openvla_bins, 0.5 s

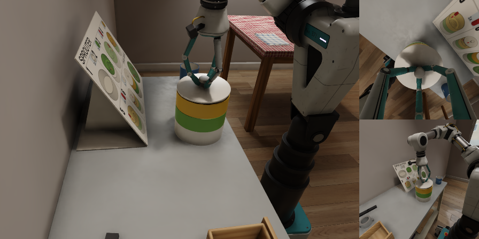R 67 -103 695, -3 74 68, -40 -63 67, 16, tips 0 -13 198, 12 8 199, -13 8 199. Camera 1336, 6 -81 -58

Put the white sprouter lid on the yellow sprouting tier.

128 133 131 118 121 134 2 128 128 128 128 128 128 128 128 128
